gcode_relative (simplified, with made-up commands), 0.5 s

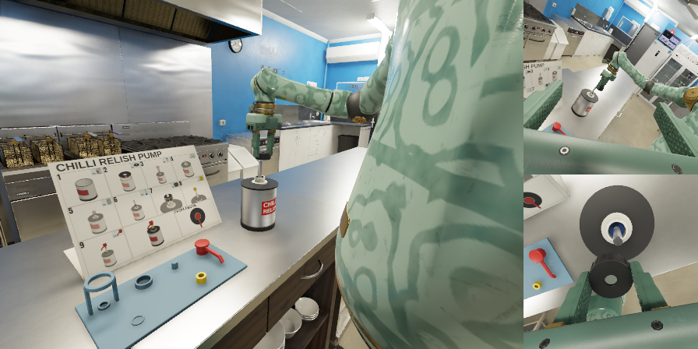R 381 -470 269, 0 2 -100, -53 -85 -2, 46. L 478 140 557, -2 -100 -7, -94 -1 34, 110. Base. Camera 165 282 422, 27 -92 -28, -96 -29 3

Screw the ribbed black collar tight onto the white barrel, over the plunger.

T1 G91 G1 X-3.8 Y-13.9 Z-0.4 A-0.1 B0.2 C-1.7 S36.2
T2 G91 G1 X-0.1 Y-0.3 Z0.1
